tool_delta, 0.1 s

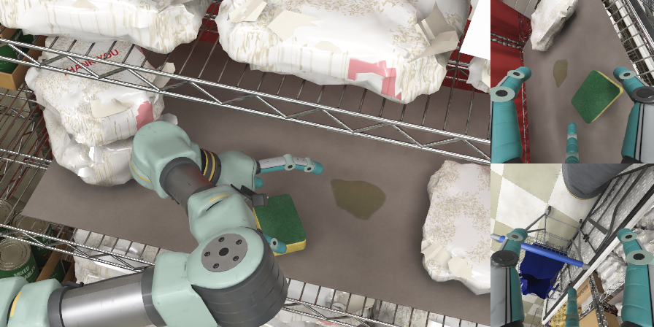R -12 849 245, 0 100 0, 29 0 96, 142, tips 0 -82 147, 71 41 147, -71 41 147. L 55 993 795, 74 64 19, -9 38 -92, 136, tips 0 76 146, 66 -38 147, -66 -38 147. Camera 1080, 0 75 66, 100 0 0

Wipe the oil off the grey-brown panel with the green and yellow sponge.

R500500500 L490506526500500500499i500500499m500500499
